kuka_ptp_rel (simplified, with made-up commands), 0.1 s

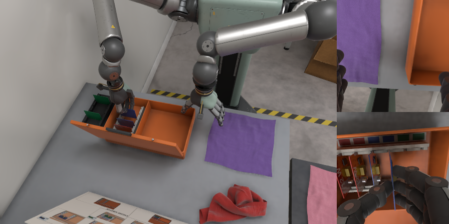R joints -35 133 26 109 -62 26 -43, 498 -379 104, 1 0 -100, -100 -2 -1, 0, tips 0 -8 145, 23 7 147, 0 7 146, -23 7 146. L joints 124 2 -108 93 -71 33 -89, 483 -50 155, 0 0 -100, 0 -100 0, 126, tips 0 76 145, 23 -74 147, 0 -74 147, -23 -74 147. Torso joints 591. Base. Camera 959 26 896, -51 -23 -83, -29 95 -9

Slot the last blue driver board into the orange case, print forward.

R: PTP_REL {A1 -0.15, A2 0.02, A3 0.03, A4 0.01, A5 0.11, A6 -0.10, A7 0.08}
